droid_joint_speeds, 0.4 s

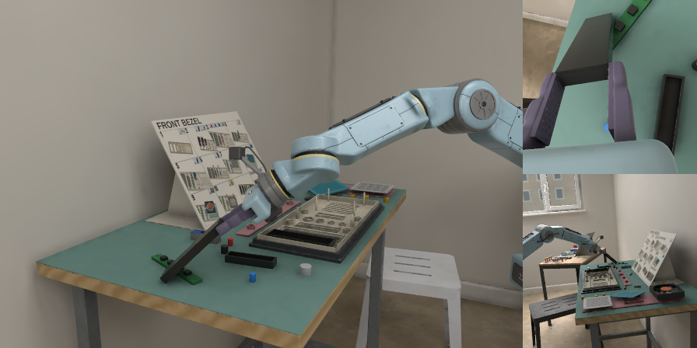R joints -8 56 12 57 -67 26 -126, 870 148 109, 82 -3 -58, -4 -100 -1, 41. Torso joints 418. Base. Camera 806 896 352, 0 -98 -21, -100 0 0

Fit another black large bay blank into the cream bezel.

[0.06, -0.27, -0.01, 0.45, 0.02, -0.06, 0.09, 0.56, 0.000, 0.000, 0.000, 0.000]
